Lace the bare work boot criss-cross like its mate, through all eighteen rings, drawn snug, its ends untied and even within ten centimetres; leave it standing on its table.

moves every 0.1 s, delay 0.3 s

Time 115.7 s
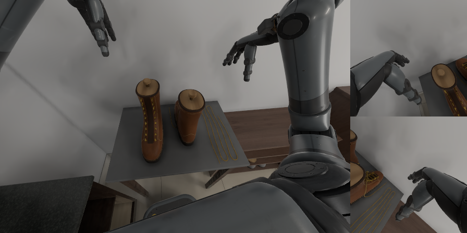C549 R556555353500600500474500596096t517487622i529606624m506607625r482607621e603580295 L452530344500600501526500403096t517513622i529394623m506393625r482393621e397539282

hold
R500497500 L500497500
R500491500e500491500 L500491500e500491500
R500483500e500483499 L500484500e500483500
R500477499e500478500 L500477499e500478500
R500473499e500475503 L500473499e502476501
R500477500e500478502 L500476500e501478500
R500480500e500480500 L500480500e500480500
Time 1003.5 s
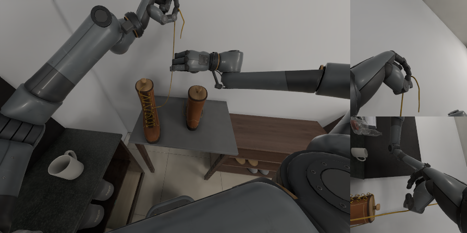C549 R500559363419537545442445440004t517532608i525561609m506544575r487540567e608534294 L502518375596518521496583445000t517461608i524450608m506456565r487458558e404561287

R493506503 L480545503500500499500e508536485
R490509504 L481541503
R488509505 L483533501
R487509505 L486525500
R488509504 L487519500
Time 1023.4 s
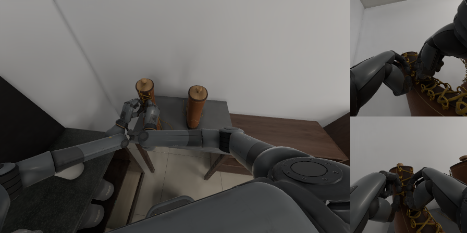C549 R462618370462529588552428546000t517539608i524552610m506544568r487541561e554602306 L453616372556522579499596474000t517465607i525444609m506456575r487460567e389581264

Lt500496500i500505499
Rt501505497m500501499 Lt500495499i500505498
Rr500501500 Lt500495499
Lt500498498i500503498
Rr500501499 Lt501496497i500505497m500500497r500500497
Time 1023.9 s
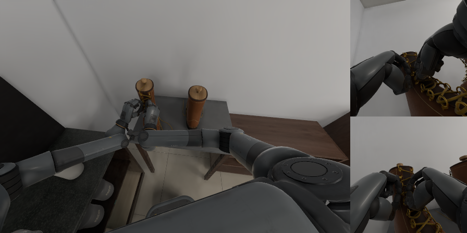C549 R462618370462529588552428546000t517539608i524552610m506544567r487541560e554602306 L453616372556522579499596474000t517461609i524449610m506456575r487460567e389581264

hold
Rm500500499 Lm500500497r500500497
Lm500500497r500500497
Lm500500497r500500497
Rt501506497 Lm500500497r500500497
Rr500500499 Lm500500497r500500497
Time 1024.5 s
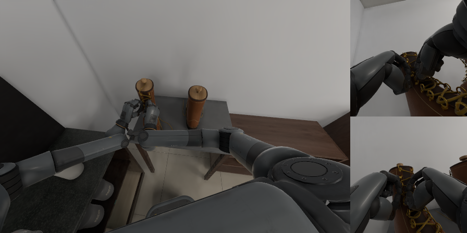C549 R462618370462529588552428546000t517538608i524552609m506545566r487542559e553602306 L453616372556522579499596474000t517461608i524450609m506456572r487460564e389581264

Rm500500499 Lm500500497
Lm500500497r500499498
hold
Lr500499499
Lr500499499
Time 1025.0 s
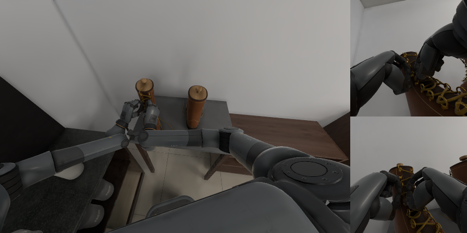C549 R462618370462529588552428546000t517538608i524552609m506545565r487542558e553602306 L453616372556522579499596474000t517461608i524450609m506456567r487460559e389581264

L499500500
L498500499
L496500499
L495500499
L495501500
L495501500
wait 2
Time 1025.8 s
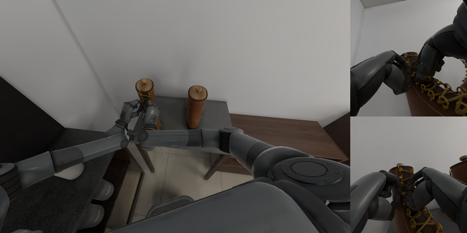C549 R462618370462529588552428546000t517538608i524552610m506545565r487542558e553602306 L452616372557522579499596474000t517461608i524450609m506456566r487458558e389581264

hold
R500500500
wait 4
Rt501504498i500497498m500500501r500500501
Rt500500498i500501498m500499505r500499505
Rt500497499i500505499m500498508r500498507
Rt501496499i501506499m500499508r500498507
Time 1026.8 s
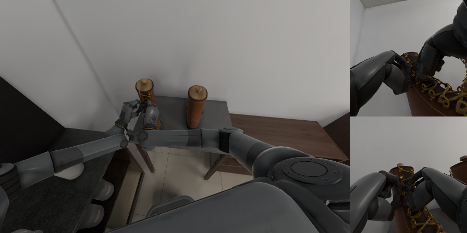C549 R461618369462529588552428546000t517538608i524552610m506545565r487542558e553602306 L452616372557522579499596474000t517461608i524449610m506456566r487458558e389581264

Rm500500506r500499505 L499500500
Rt500496501m500501503
Rt500497501
hold
hold
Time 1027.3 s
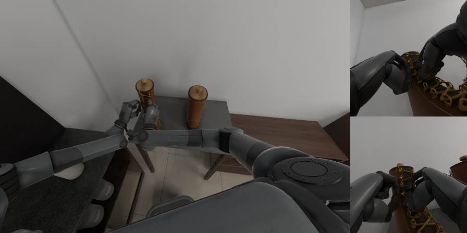C549 R462618370462529588552428546000t517536607i525557608m506543574r487540566e553602306 L451616372556523580499596474000t517461607i524450609m506456566r487458558e389581264

R500500500t500498501
R501500497
R502498494t500497501i500501501 L499500500
R506497490t500498500i500502500 L497499498
R511497486t500500499 L494498496
R518500486 L491497494
R524504488t500501500 L487497494
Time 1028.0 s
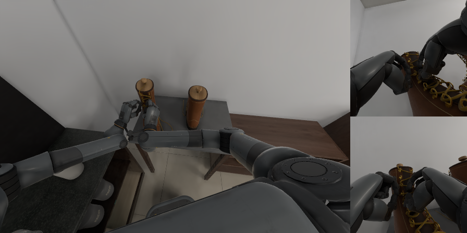C549 R462618368462529588552428546002t517533608i525558609m506544575r487540567e554602305 L451616372556522579499596474000t517461607i524450609m506456566r487458558e389581264

R525506492e523498497 L486497495
R523506495e519496498 L488497496
R516504497e513498498 L492498497
R508502498 L496499498
hold
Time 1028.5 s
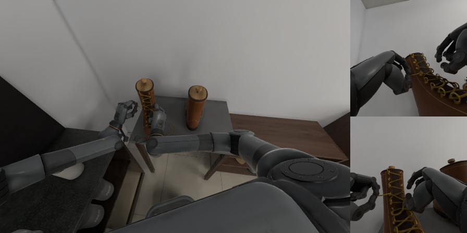C549 R472618361462529588552428546003t518532608i525560609m506544575r487540567e564603303 L446615369556523579499596473000t517461607i524450609m506456566r487458558e385579261

hold
R500500500
hold
Rt500501500i500499500
R501501501499499501500t500502499m500500499r500500499
R501501502497497503500t500501500m500500499r500501500
R501502503494494505500t500501499r500500499
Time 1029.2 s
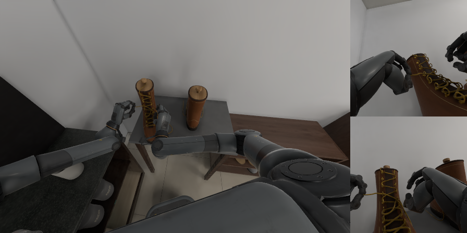C549 R477619360462529588552428546003t518533608i525560609m506544575r487540567e568602303 L443614368556523579499596474000t517461607i524450609m506456566r487458558e384578259

R502504505492492507500t500499500m500500501r500500501
R504505506490490509500t499500500m500500501
R504506506489489510500
R503505506489488511500
R503506507489488510500
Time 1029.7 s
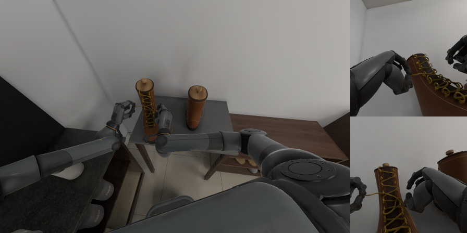C549 R477621362451533581554438558001t518534607i525559609m506544575r487540567e572601302 L443614368556522579499596474000t517461607i524450609m506456566r487458558e384578260

R503506507489488510500t501500500
R503506507489489510500e517485502
R503506507489489510500
R503506507489488510500
R503506507489488509500
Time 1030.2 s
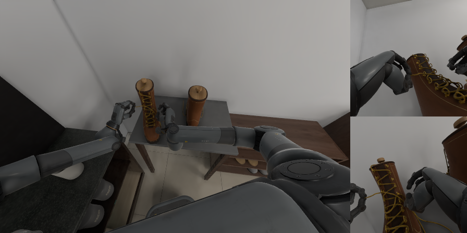C549 R478624365429535561549463579001t517534607i525559609m506544575r487540567e583595302 L443614368556522579499596474000t517461607i524450609m506456566r487458558e384578260

R503506506489489509500
R503505505491491507500
R502504504494494505500
R501501502497497503500
hold
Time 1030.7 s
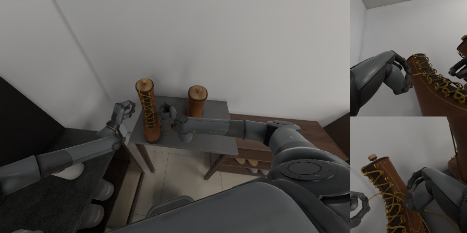C549 R479628368412530538536489593001t518534607i525559609m506544575r487540567e590588302 L443614368556523579499596474000t517461607i524450609m506456566r487458558e384578260

R500500500
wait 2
R498500501
R495501502
R491502503
R488503504
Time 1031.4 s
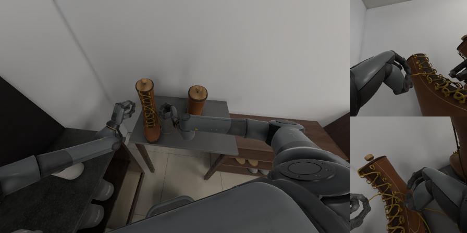C549 R479628369410528533533494594001t518534607i525559609m506544575r487540567e591587302 L443614368556523579499596474000t517461607i524450609m506456566r487458558e384578259

R488503504
R490502504
R494501503
R497500501
R499500500
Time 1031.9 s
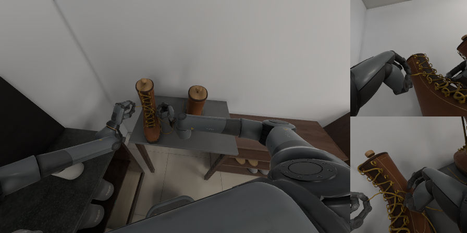C549 R474629370410528533533494594001t518534607i525559609m506544575r487540567e587589304 L443614368556523579499596474000t517461607i524450609m506456566r487458558e384578259

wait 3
Rt499500500
Rt499501500i500499500
Rt500505500i500495500
hold
Ri499495500
Rt500503500i500495500
Rt500503500i500495500
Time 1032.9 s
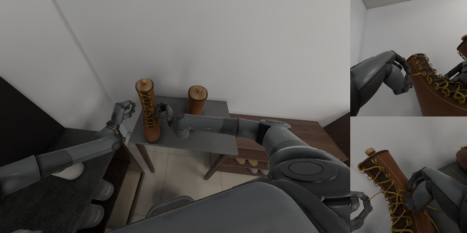C549 R472630371410528533533494594000t517535607i525558609m506544575r487540567e585590304 L443614368556523579499596474000t517461607i524450609m506456566r487458558e384578260

Rt500503500i500495499
Rt500504500i500495499
Rt500505500
hold
Rt501506499
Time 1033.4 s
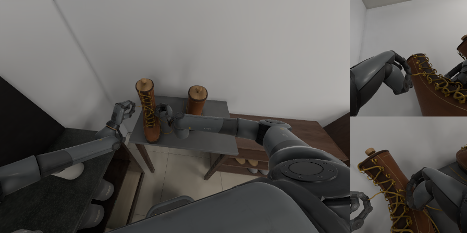C549 R472630371410528533533494594000t517540608i524551609m506544575r487540567e585590304 L443614368556523579499596474000t517461607i524450609m506456566r487458558e384578259

Rt502504497i500496497m500500499r500500499
Rt502506496i500494496m500500497r500500497
hold
Rm500500497r500500497
Rm500500497r500500497
R501500499m500500497r500500497
R503499499m500500497r500500497
R504497497m500500497r500500497
R505494495m500500497
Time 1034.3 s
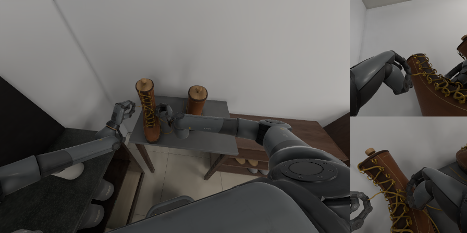C549 R472630371410528533533494594000t516542608i524549609m506544571r487540563e585590304 L443614368556523579499596474000t517461607i524450609m506456566r487458558e384578260

R504491493m500500497r500501498
R502488492
R499487491t502502499i500500499r500501500
R499487491m500500503r500500503
R499487492m500500505r500499504
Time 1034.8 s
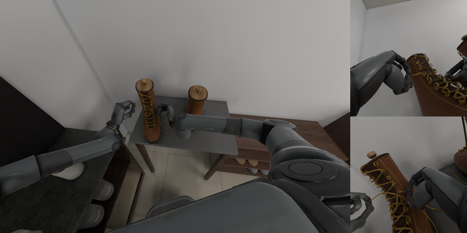C549 R474627369410528533533494594000t516542608i524549609m506544567r487541559e588588304 L443614368556522579499596474000t517461607i524450609m506456566r487458558e384578259

R500488492t502503499i500498499m500500505r500499504
R500491493r500500502
R500494496
R499496498501500500500t501502499i500498499
hold
